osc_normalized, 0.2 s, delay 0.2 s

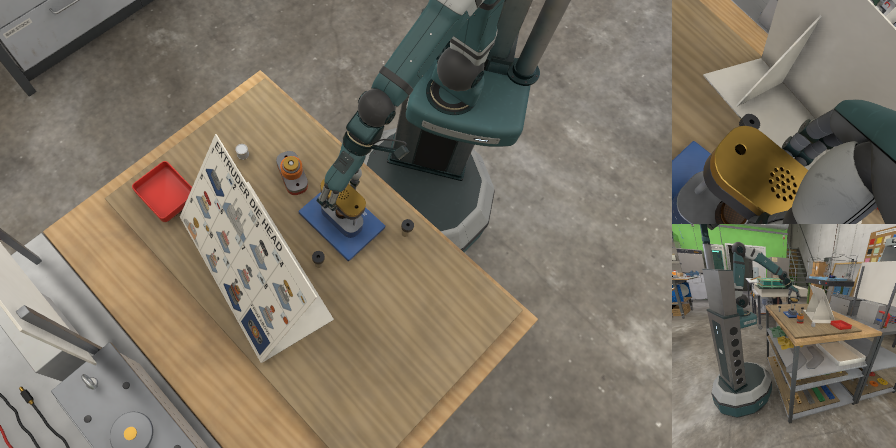R 478 -192 957, 3 4 -100, 86 -51 0, 49, tips 15 15 124, 21 79 125, 4 80 125. Base. Camera 1040 -69 2137, -38 -9 -92, -27 96 1

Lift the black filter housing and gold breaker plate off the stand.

[0.000, 0.000, 0.000, 0.000, 0.000, 0.000, 0.28, 0.000, 0.000, 0.000, 0.000, 0.000, 0.000, 0.000, 0.000, 0.000, 0.000, 0.000, 0.000]
